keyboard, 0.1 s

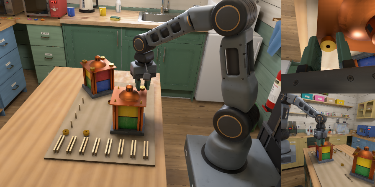R 30 470 839, 0 100 0, -96 0 -28, 28. Base. Camera 649, 3 52 86, 100 -5 0

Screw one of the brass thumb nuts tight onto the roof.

> q2 x28
